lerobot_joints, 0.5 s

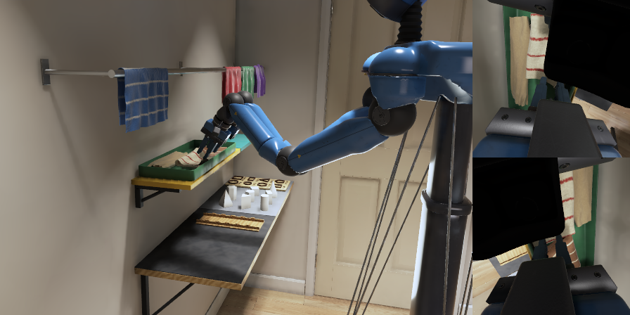R joints 4 42 100 6 -109 -90, 692 -232 1139, 53 6 -85, 85 -2 53, 20. L joints -33 55 72 -13 -97 -64, 695 -126 1139, 52 -8 -85, -85 1 -52, 20. Torso joints 686. Base. Camera 201 1339 1468, 24 -95 -22, -97 -25 2
{"right_j1.pos": 3.6, "right_j2.pos": 41.5, "right_j3.pos": 100.0, "right_j4.pos": 5.9, "right_j5.pos": -109.5, "right_j6.pos": -89.9, "right_grip.pos": 21, "left_j1.pos": -33.1, "left_j2.pos": 54.6, "left_j3.pos": 71.9, "left_j4.pos": -12.7, "left_j5.pos": -96.8, "left_j6.pos": -63.8, "left_grip.pos": 22, "t1.pos": 685.8, "forward.pos": 0.0, "left.pos": 0.0, "turn_left.pos": 0.0}

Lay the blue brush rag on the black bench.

{"right_j1.pos": 3.5, "right_j2.pos": 38.5, "right_j3.pos": 108.2, "right_j4.pos": 6.0, "right_j5.pos": -108.9, "right_j6.pos": -89.6, "right_grip.pos": 25, "left_j1.pos": -34.8, "left_j2.pos": 51.0, "left_j3.pos": 81.0, "left_j4.pos": -16.4, "left_j5.pos": -97.5, "left_j6.pos": -64.7, "left_grip.pos": 25, "t1.pos": 685.8, "forward.pos": -0.2, "left.pos": 0.0, "turn_left.pos": 0.0}
